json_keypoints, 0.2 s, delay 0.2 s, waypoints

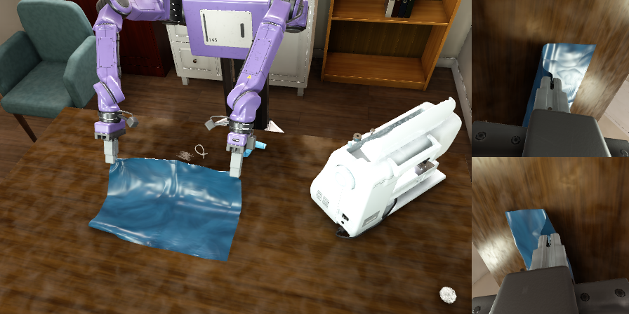R 730 -230 106, 52 0 -85, -85 0 -52, 3. L 720 171 119, 54 -4 -84, 84 2 54, 2. Camera 1359 384 923, -64 -21 -74, -24 97 -7
{"right": {"points": [667.2, -229.9, 208.8, 739.9, -230.1, 112.6, 719.8, -230.1, 100.3]}, "left": {"points": [656.0, 176.1, 219.7, 729.8, 171.1, 124.5, 711.1, 170.7, 112.6]}}

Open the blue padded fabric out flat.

{"right": {"points": [649.4, -230.1, 163.3, 683.9, -229.1, 47.7, 658.7, -229.1, 43.0]}, "left": {"points": [631.4, 171.8, 166.4, 663.1, 170.6, 50.2, 643.2, 170.5, 46.6]}}
